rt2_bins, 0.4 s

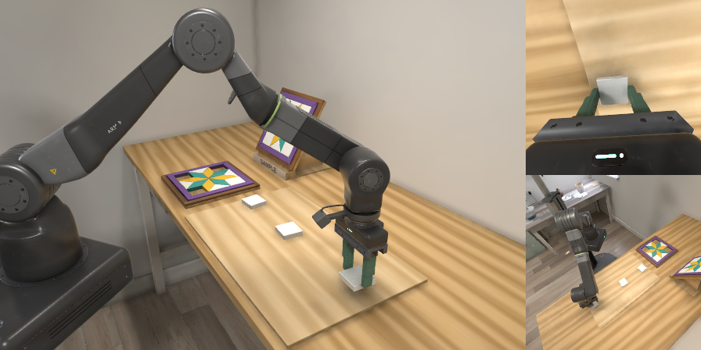R 316 -587 56, 0 0 -100, 67 74 0, 53. Base. Camera -387 -709 584, 83 39 -40, 41 -91 -4

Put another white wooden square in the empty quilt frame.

0 156 186 144 128 128 131 154 128 128 128
